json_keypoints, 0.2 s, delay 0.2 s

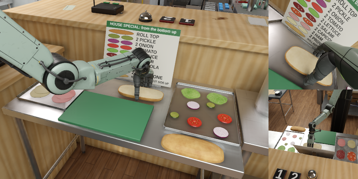R 751 -112 28, 1 0 -100, 97 24 1, 104, tips 19 -5 149, 27 117 150, 5 117 150, -16 119 145. Base. Camera -44 -516 609, 73 40 -54, 50 -86 4
{"arm": {"points": [749.6, -113.0, 148.2, 690.8, -127.2, 27.6, 810.9, -97.8, 28.9], "thumb": [19.1, -5.4, 148.8], "index": [26.9, 117.3, 149.8], "middle": [5.1, 117.4, 149.9], "ring": [-16.4, 118.6, 145.2]}, "base": [0.0, 0.0, 0.000]}

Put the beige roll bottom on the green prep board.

{"arm": {"points": [749.9, -113.0, 137.3, 691.3, -127.3, 16.5, 811.5, -97.9, 18.1], "thumb": [19.2, -5.3, 148.8], "index": [26.9, 117.6, 149.7], "middle": [5.2, 117.6, 149.9], "ring": [-16.3, 118.4, 145.0]}}
